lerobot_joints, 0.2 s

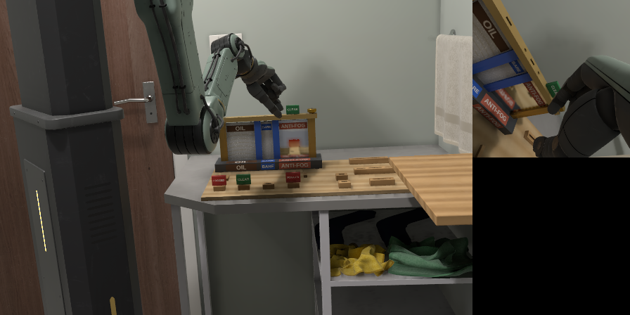R joints -41 10 112 -22 -70 -17, 581 316 213, 49 -25 -83, 67 72 18, 23, tips 19 27 149, 20 86 150, 8 53 90, -13 48 80. Torso joints 721. Base. Camera -390 -937 444, 53 82 -23, 83 -56 -7
{"j1.pos": -40.8, "j2.pos": 10.3, "j3.pos": 112.1, "j4.pos": -21.7, "j5.pos": -70.4, "j6.pos": -17.0, "grip.pos": 20, "thumb_x.pos": 19.5, "thumb_y.pos": 26.6, "thumb_z.pos": 148.5, "index_x.pos": 19.8, "index_y.pos": 85.6, "index_z.pos": 150.3, "middle_x.pos": 8.1, "middle_y.pos": 52.7, "middle_z.pos": 89.6, "ring_x.pos": -13.4, "ring_y.pos": 48.2, "ring_z.pos": 79.7, "t1.pos": 721.4, "forward.pos": 0.0, "left.pos": 0.0, "turn_left.pos": 0.0}

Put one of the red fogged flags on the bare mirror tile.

{"j1.pos": -40.3, "j2.pos": 3.5, "j3.pos": 114.9, "j4.pos": -22.4, "j5.pos": -66.9, "j6.pos": -16.5, "grip.pos": 20, "thumb_x.pos": 19.6, "thumb_y.pos": 26.4, "thumb_z.pos": 148.6, "index_x.pos": 19.6, "index_y.pos": 85.8, "index_z.pos": 150.3, "middle_x.pos": 8.0, "middle_y.pos": 52.3, "middle_z.pos": 89.2, "ring_x.pos": -13.4, "ring_y.pos": 48.1, "ring_z.pos": 79.7, "t1.pos": 721.4, "forward.pos": -0.2, "left.pos": 0.0, "turn_left.pos": 0.0}
